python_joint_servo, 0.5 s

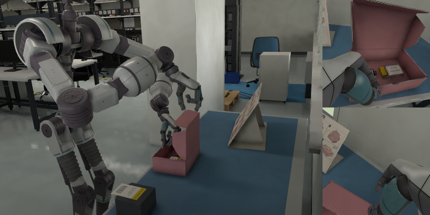R joints 72 29 -64 110 35 -92 62, 681 6 301, -1 -1 -100, 100 7 -1, 24, tips 21 27 153, 22 89 155, 9 54 93. L joints 60 57 -93 117 12 -33 114, 515 76 61, -7 -63 -77, -99 -6 14, 0, tips 23 -51 152, 25 -67 153, 9 -55 78. Torso joints 547. Base. Camera 1155 -1194 714, -44 85 -30, 90 44 -6
right.servo_j([1.250, 0.508, -1.118, 1.923, 0.608, -1.600, 1.074])
right.gripper.move(0.024)
right.move_thumb(0.021, 0.027, 0.153)
right.move_index(0.022, 0.089, 0.155)
right.move_middle(0.009, 0.054, 0.093)
left.servo_j([1.050, 0.990, -1.616, 2.046, 0.217, -0.572, 1.986])
left.gripper.move(0.000)
left.move_thumb(0.023, -0.051, 0.152)
left.move_index(0.025, -0.067, 0.153)
left.move_middle(0.009, -0.055, 0.078)
torso.move(0.547)
base.move(0.000, 0.000, 0.000)

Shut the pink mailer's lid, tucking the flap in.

right.servo_j([1.195, 0.491, -1.153, 1.839, 0.593, -1.526, 1.061])
right.gripper.move(0.023)
right.move_thumb(0.021, 0.029, 0.153)
right.move_index(0.022, 0.087, 0.155)
left.servo_j([1.047, 0.984, -1.622, 2.036, 0.220, -0.570, 1.982])
left.move_thumb(0.025, -0.076, 0.141)
left.move_index(0.030, -0.044, 0.143)
